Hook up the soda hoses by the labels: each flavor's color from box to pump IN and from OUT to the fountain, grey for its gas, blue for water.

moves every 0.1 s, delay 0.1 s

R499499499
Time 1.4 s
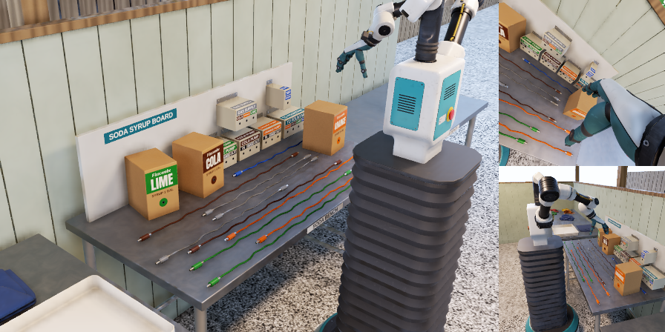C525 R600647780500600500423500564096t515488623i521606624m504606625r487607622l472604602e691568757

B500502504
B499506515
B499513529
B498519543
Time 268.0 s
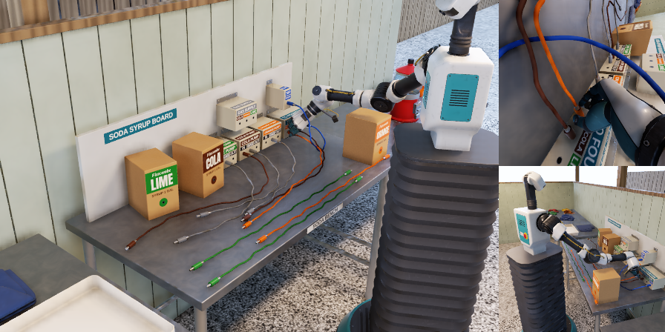C525 R552740847457575549441518421010t515529624i515565625m507543573r490541562l478540557e641677789

R510498490501504501500r500500502l500500502
R507497493500503501500r500500502
Rr500500502
Rl501500501
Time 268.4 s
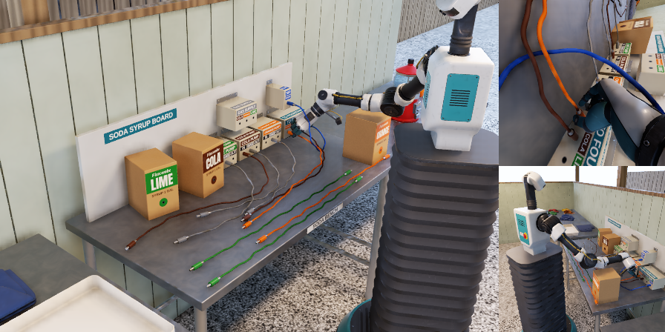C525 R555740844458575551437517424010t515529624i515565625m506543574r490541565l478540558e648680789

Rr500499501
R500498498r500499501
Rl500499501
Rt500505500i500495500
hold
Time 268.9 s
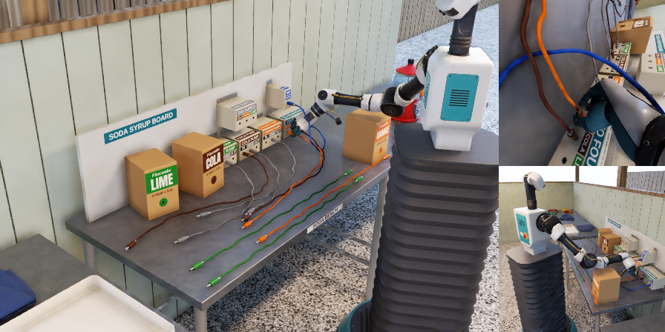C525 R555740844458575551437517424010t515529624i515565625m506543574r490540566l479539559e648680789

R501499498t500505500i500495500
Rt500505500i501495500
Rt500504500i501495500
Rt500505500i501495500
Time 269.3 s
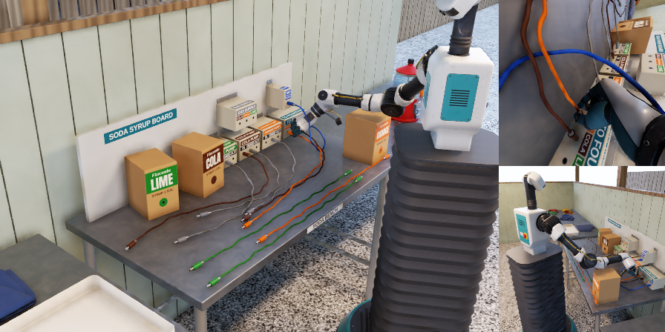C525 R555740844458575551437517424002t515534625i516559626m506543574r490540566l478539560e648680789

Rt500499500i501495500
Rt500504499i500496499
Rt500511496i501489496m500500498r500501498l501501498
Rt501518495i502485494m501500497r500500497
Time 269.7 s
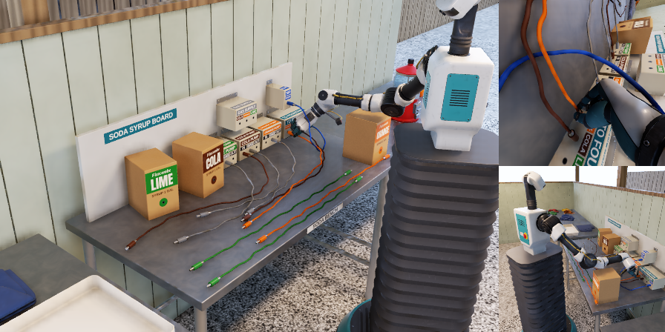C525 R555740844458575551437517424000t515535625i516555626m506543574r490540566l478539560e648680789

Rt502517494i503485494l501500497
Rm500500497r500500497l501500497
Rm500500497r500500497
Rm500500497r500500497l500500498
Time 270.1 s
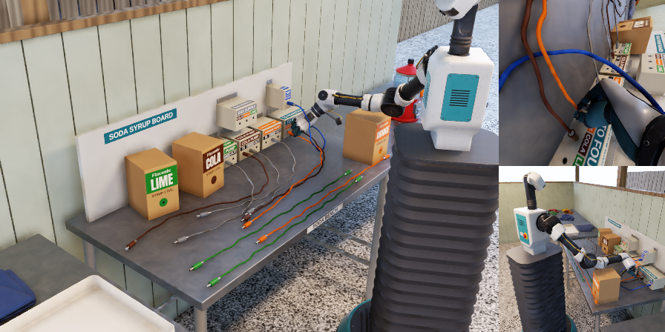C525 R555740844458575551437517424000t516537624i517555626m506543570r490540562l479539556e648680789

Rm500500497r500500497l500500498
hold
Rm500500497r500501497l500501498
hold
R500498498
Rm500501498r499501498l500501498
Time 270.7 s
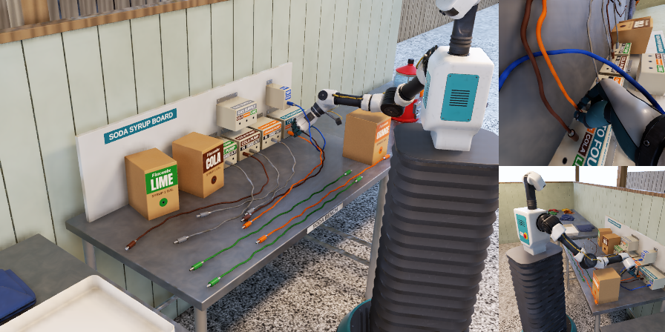C525 R555740844458575551437517424000t516537624i517555626m506543565r491541558l479540553e648680789

hold
hold
R501497498m500501499r500502499l500501499
R501495498
R499495500
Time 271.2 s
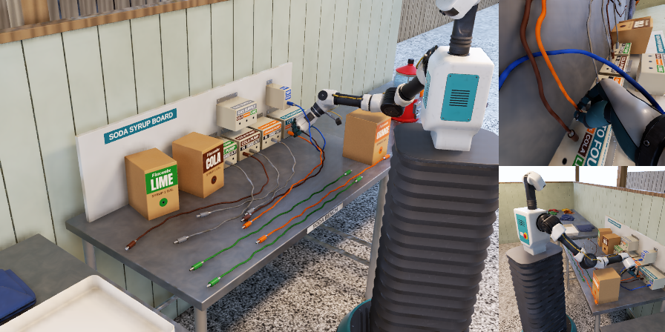C525 R555740844458575551437517424000t516537624i517555626m506545563r490542556l478542551e648680789

R498497501
R497497502
R496496503
R496496502501500500500
